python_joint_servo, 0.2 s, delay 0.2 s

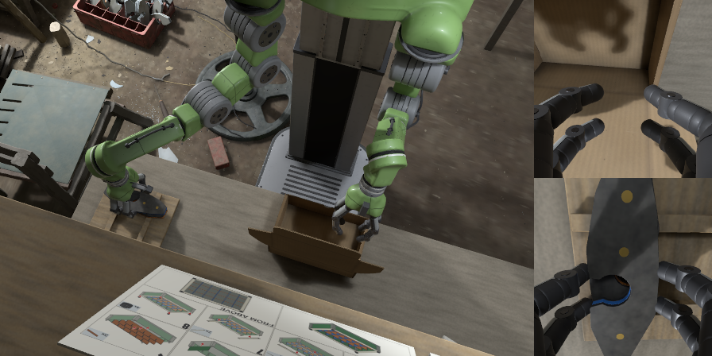R joints 32 1 66 43 55 -139 20, 491 -442 47, 4 1 -100, 100 4 4, 55, tips 18 -34 146, 18 36 146, -18 36 146, -18 -37 147. L joints -3 -53 87 99 56 -139 -31, 423 165 168, 42 -7 -90, 0 100 -8, 35, tips 18 26 146, 18 -25 146, -18 -25 146, -18 26 147. Torso joints 692. Base. Camera 834 98 1400, -36 -13 -92, -32 95 -2
right.servo_j([0.550, 0.013, 1.156, 0.755, 0.956, -2.428, 0.346])
right.gripper.move(0.055)
right.move_thumb(0.018, -0.034, 0.146)
right.move_index(0.018, 0.036, 0.146)
right.move_middle(-0.018, 0.036, 0.146)
right.move_ring(-0.018, -0.037, 0.147)
left.servo_j([-0.058, -0.923, 1.525, 1.736, 0.983, -2.429, -0.537])
left.gripper.move(0.035)
left.move_thumb(0.018, 0.026, 0.146)
left.move_index(0.018, -0.025, 0.146)
left.move_middle(-0.018, -0.025, 0.146)
left.move_ring(-0.018, 0.026, 0.147)
torso.move(0.692)
base.move(0.000, 0.000, 0.000)

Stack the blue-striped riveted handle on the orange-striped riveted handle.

right.gripper.move(0.058)
right.move_thumb(0.018, -0.036, 0.146)
right.move_index(0.018, 0.039, 0.147)
right.move_middle(-0.018, 0.039, 0.146)
right.move_ring(-0.018, -0.038, 0.147)
left.move_middle(-0.018, -0.026, 0.147)
